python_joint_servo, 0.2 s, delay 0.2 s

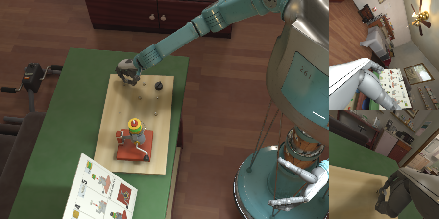R joints 6 44 -4 66 8 -53 84, 399 -628 830, 17 0 -99, 24 -97 4, 9, tips 18 29 107, 18 63 108, 6 44 66. L joints -29 3 -11 133 19 -17 91, 379 114 1091, 63 -76 17, -76 -54 37, 96, tips 15 12 123, 21 -106 124, 4 -106 125. Torso joints 430. Camera 854 301 2159, -31 -45 -84, -78 63 -6
right.servo_j([0.103, 0.768, -0.072, 1.160, 0.135, -0.916, 1.464])
right.gripper.move(0.009)
right.move_thumb(0.018, 0.029, 0.107)
right.move_index(0.018, 0.063, 0.108)
right.move_middle(0.006, 0.044, 0.066)
left.servo_j([-0.514, 0.048, -0.187, 2.318, 0.336, -0.294, 1.587])
left.gripper.move(0.096)
left.move_thumb(0.015, 0.012, 0.123)
left.move_index(0.021, -0.106, 0.124)
left.move_middle(0.004, -0.106, 0.125)
torso.move(0.430)

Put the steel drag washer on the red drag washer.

right.servo_j([0.072, 0.845, -0.087, 1.492, 0.203, -1.144, 1.376])
right.gripper.move(0.000)
right.move_thumb(0.018, 0.032, 0.105)
right.move_index(0.019, 0.057, 0.106)
right.move_middle(0.006, 0.044, 0.065)
left.servo_j([-0.513, 0.049, -0.187, 2.316, 0.337, -0.292, 1.587])
